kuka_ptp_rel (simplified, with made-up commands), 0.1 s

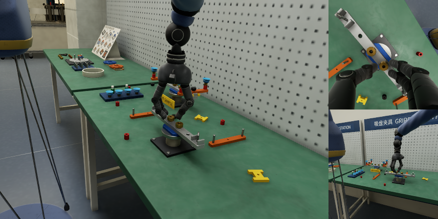R joints 94 63 -115 123 -70 -11 8, 566 -385 117, 1 0 -100, -76 65 0, 27, tips 0 -26 177, 15 24 178, -15 24 178. Torso joints 837. Base. Camera 152 -1046 446, 46 80 -38, 88 -48 6

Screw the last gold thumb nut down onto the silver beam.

PTP_REL {A1 -0.04, A2 -0.08, A3 0.09, A4 0.05, A5 -0.14, A6 -0.15, A7 -10.28}
GRIP(27.0)
